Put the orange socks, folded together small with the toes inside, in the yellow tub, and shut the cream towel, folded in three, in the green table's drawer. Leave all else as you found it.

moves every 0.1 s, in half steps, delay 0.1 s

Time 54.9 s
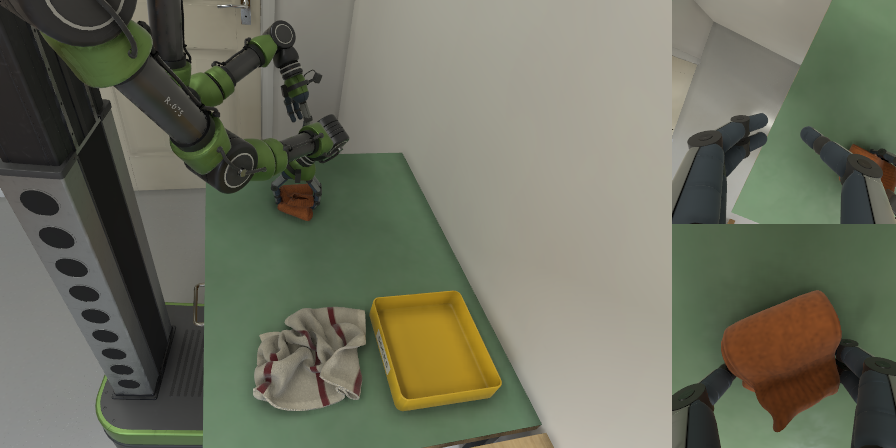C544 R495705471500600500600500504076t500452645i512545646m488547646e461625406 L492676527517598513553502415036t500527645i512474647m488474646e419637469

Rt500505500i500495500m500494500
Rt500505500i500494500m500494500
Rt500505500
Rt500505500i500495500m500494500
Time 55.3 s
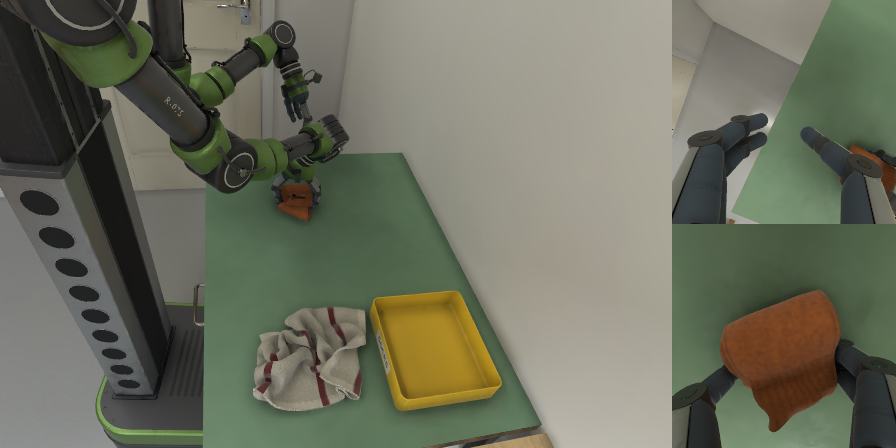C544 R495705471500600500600500504068t500456645i512540646m488542646e461625406 L492676527517598513553502415036t500527645i512474647m488474646e419637469

Rt500505501i500495501m500495501
Rt500505501i500495501m500495501
Rt500505500i500495500m500495500
Ri500495500m500495500
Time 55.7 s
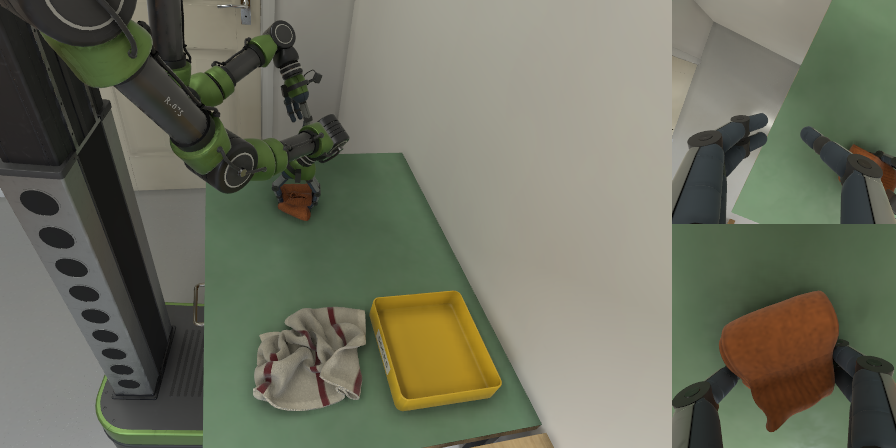C544 R495704471500600500600500504061t500459646i512537647m488538647e461625406 L492676527517598513553502415036t500527645i512474647m488474646e419637469

Rt500505500i500495500m500495500
Rt500505500i500495500m500495500
Rt500505500i500495500m500495500
Rt500505500i500495500m500495500
